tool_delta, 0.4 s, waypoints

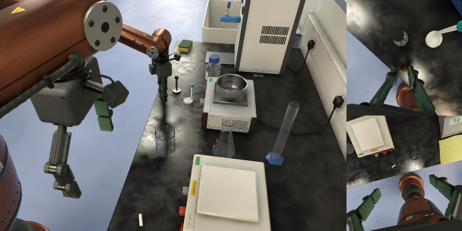R -149 367 309, 0 100 0, -17 0 -99, 138. L -56 722 973, 0 100 0, 36 0 -93, 24. Camera 745, -1 65 76, 100 1 0

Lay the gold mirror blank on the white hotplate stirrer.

R500500500 L501500429500500500494
